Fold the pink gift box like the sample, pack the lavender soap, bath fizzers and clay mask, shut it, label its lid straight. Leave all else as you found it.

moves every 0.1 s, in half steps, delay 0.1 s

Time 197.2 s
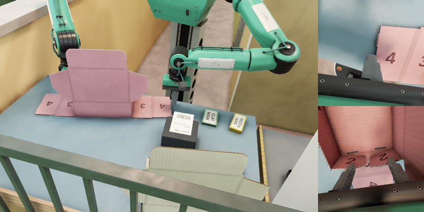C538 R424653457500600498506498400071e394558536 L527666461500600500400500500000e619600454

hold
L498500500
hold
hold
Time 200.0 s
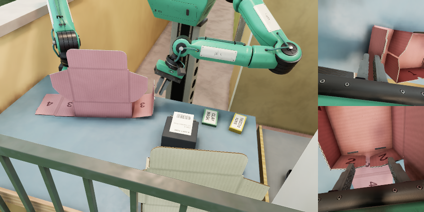C538 R424653457500600498505498400071e394558536 L503648460462592486408462498032e616600453

L426498493499498506538e436518489
L428508492e432516490
L426516493
L424518493
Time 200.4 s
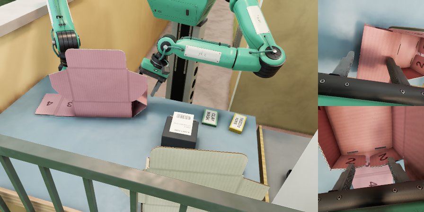C538 R424653457500600498505498400071e394558536 L488649459460591486409459498070e601604451

L426518495
L431520496497500496496
L457522498494498485500
L486522500488496473492
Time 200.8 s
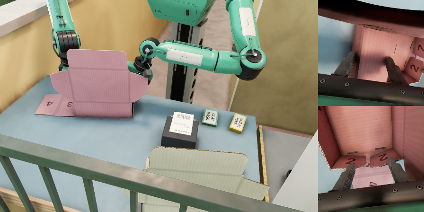C538 R424653457500600497505497400071e394558536 L475653458465592483407464498066e585606451

L500526500484494470500e439488497
L498532500484494470491
L502534500484496470500
L502538500484498474490
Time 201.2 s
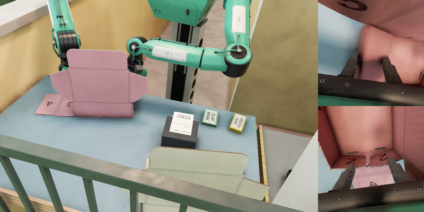C538 R424653457500600498505498400071e394558536 L476658458489595470401488498050e572604451

L506538501483498478500
L506538501484500484485
L514530500491500491500
L512530500498500500490
